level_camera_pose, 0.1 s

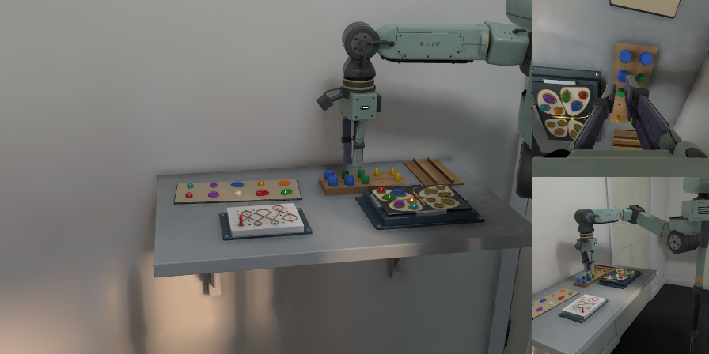R 184 458 1244, 0 100 0, -22 0 98, 15. Camera 537, 0 37 93, 100 1 0
R546614561500600500478500598015

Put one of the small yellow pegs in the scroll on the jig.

R555616568500600500479500598015
